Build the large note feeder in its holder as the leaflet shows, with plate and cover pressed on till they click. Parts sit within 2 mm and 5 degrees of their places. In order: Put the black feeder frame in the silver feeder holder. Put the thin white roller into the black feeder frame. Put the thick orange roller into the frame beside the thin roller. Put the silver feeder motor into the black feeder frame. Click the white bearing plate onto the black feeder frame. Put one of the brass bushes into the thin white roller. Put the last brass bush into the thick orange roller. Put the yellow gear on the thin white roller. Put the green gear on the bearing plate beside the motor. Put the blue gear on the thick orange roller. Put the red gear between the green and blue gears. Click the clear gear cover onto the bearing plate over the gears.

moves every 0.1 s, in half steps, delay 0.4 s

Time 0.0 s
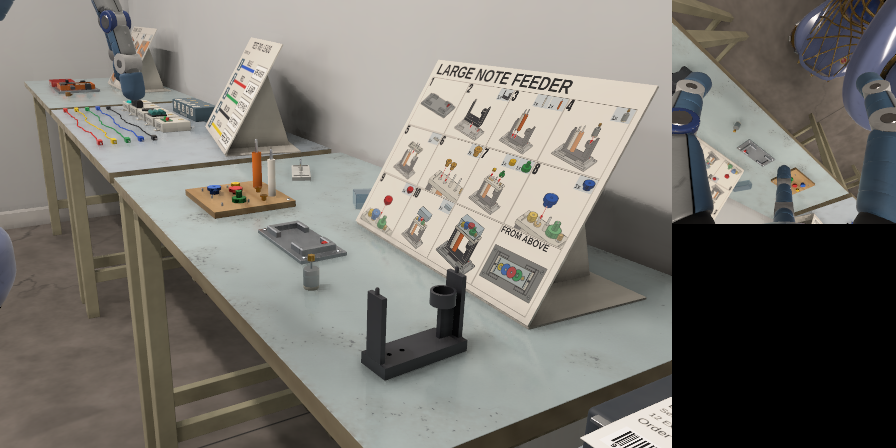C518 R439513398499600500423499564142t500418647i571541647m429541647e359436396

hold
B502501497
B509505491
B518509482
B527513474
B534517466
B540520459
B545522455
B548523453
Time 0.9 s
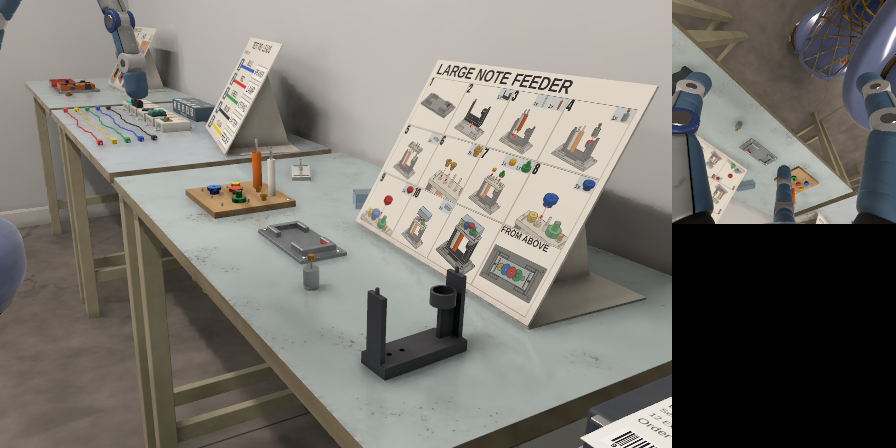C518 R440513400500600501425499566142t500418647i571541647m429541647e360436400

B549523452
B548523452
B545521455
B540519460
B534516467
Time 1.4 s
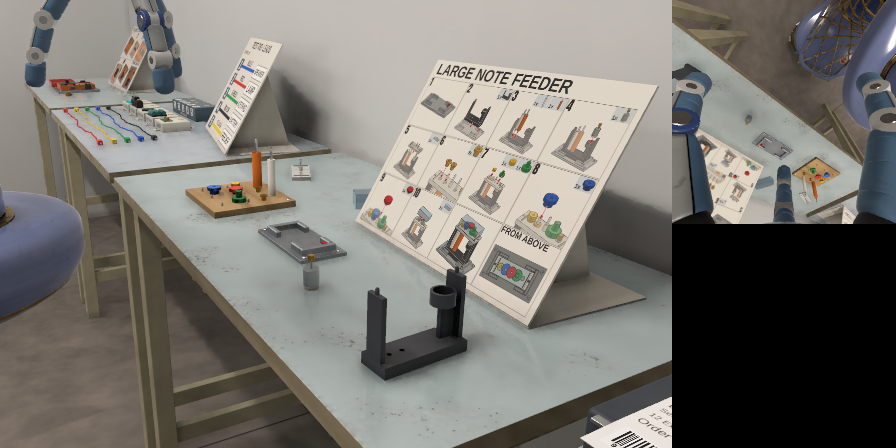C518 R446513412500600501437499578142t500418647i571541647m429541647e367436423

B526513475
B517509483
hold
hold
hold
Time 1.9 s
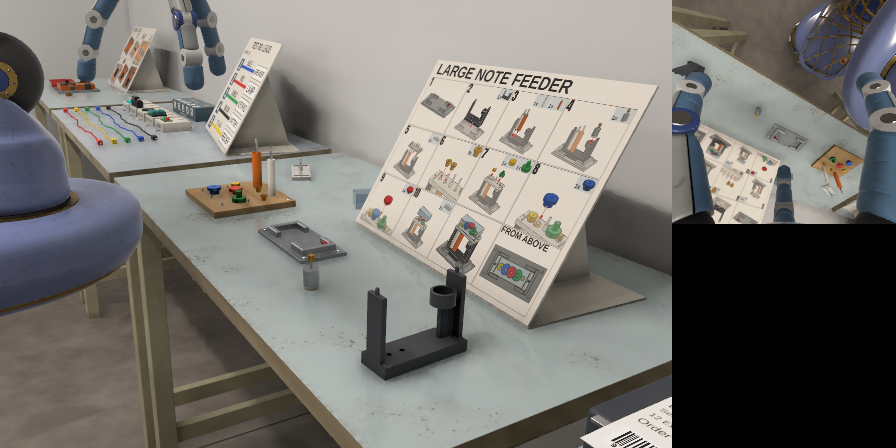C518 R453513421500600501449499586142t500418647i571541647m429541647e377436444

hold
hold
hold
R500482500t500502500i498499500m502499500
R503466499t500508500i493496500m507496500
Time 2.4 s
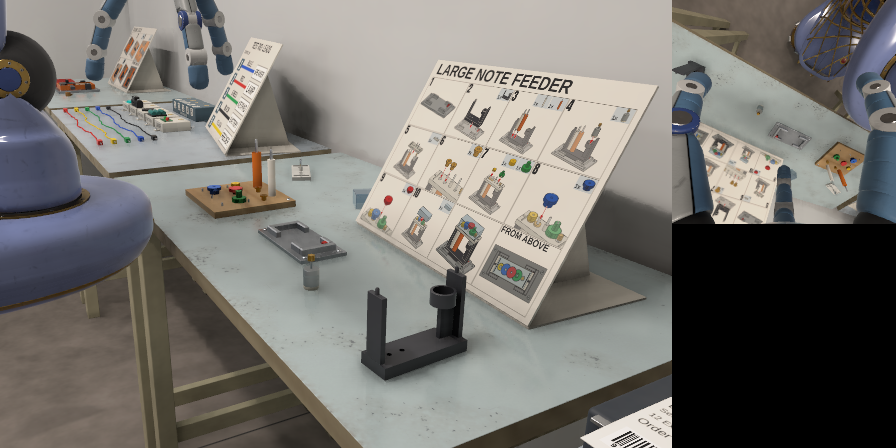C518 R455513423500600501451499587142t500418647i571541647m429541647e379436449

R518474495500504500500t500512500i490494500m510494500
R537494491500506500500t500511500i491495500m509495500
R554514487500510500500t500508500i491495500m509495500
R562526485500512500500t500506500i491495500m509495500
R567536484498512499500t500505500i491495500m509495500
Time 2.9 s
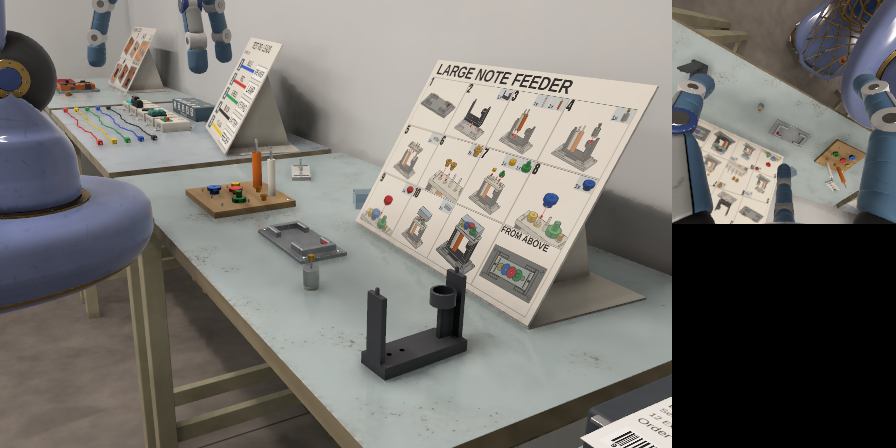C518 R455509423500600501451499587137t500423647i566538647m434538647e379436448

R570542483498512499500t500505500i491495500m509495500
R570546481498512499500t500507500i491495500m509495500
R570546481498514499500t500507500i491495500m509494500
R570546481499514497500t500508500i490494500m510494500
R570548481499512497500t500508500i490494500m510494500
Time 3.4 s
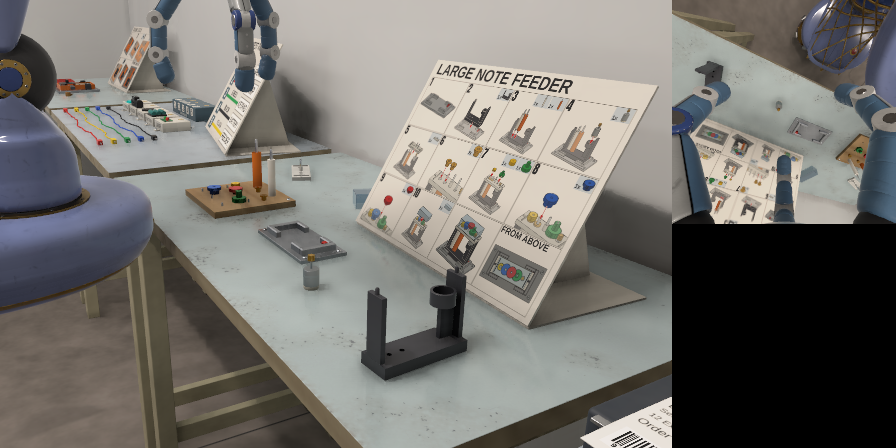C518 R471514419499600501460499592107t500436647i552530647m448530647e399434457

R570548481499512497500t500508500i490494500m510494500
R569548482498514499500t500508500i490494500m511494500
R569546482499514497500t500509500i490494500m510494500
R570546483499512497500t500512500i495497500m505497500
R570546481499512497500t500512500i496497500m504498500
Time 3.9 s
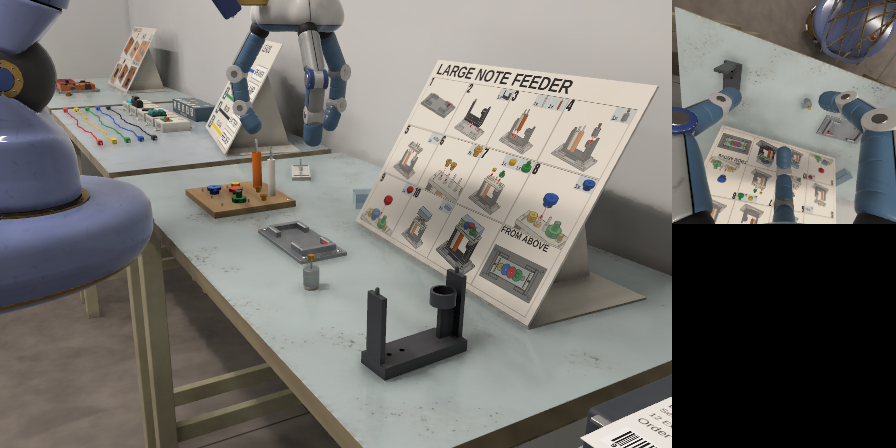C518 R489527414499600501471499596079t500447647i539522647m461522647e428442465

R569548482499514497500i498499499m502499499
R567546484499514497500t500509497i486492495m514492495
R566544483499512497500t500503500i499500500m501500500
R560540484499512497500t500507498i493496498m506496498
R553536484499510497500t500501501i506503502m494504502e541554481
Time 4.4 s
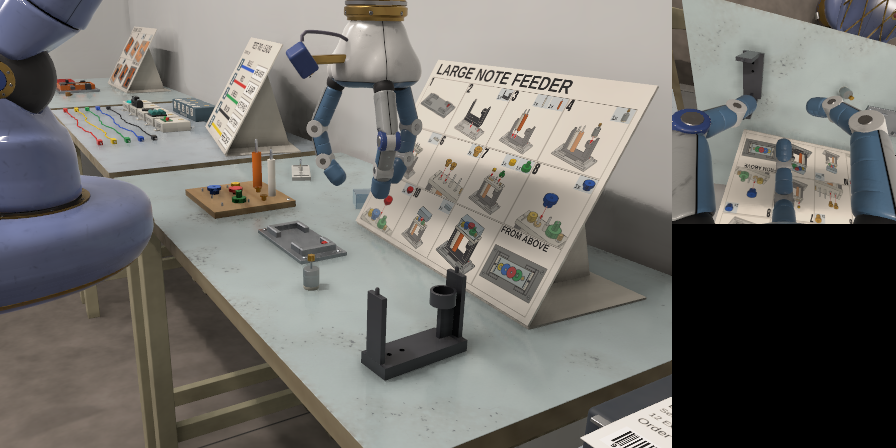C518 R508539409499600500483499598053t500463647i529516647m472516647e448454462

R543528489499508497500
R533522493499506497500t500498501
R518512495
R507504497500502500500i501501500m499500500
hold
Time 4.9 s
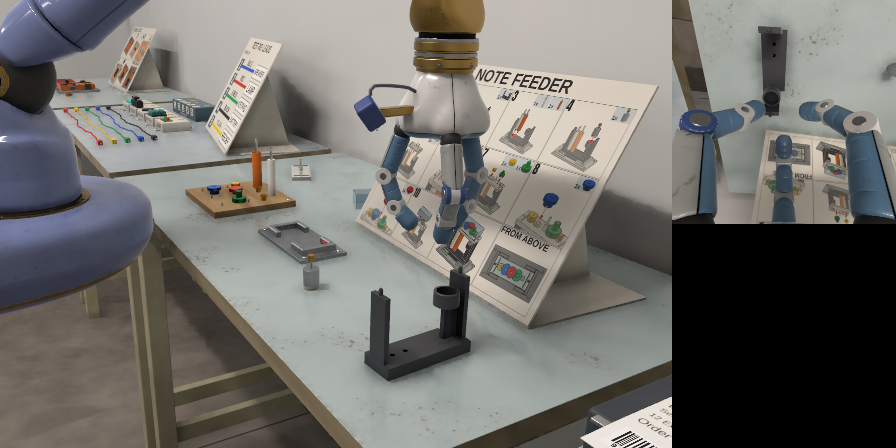C518 R522549405499600500492500600038t500470646i522513645m478513645e461470456

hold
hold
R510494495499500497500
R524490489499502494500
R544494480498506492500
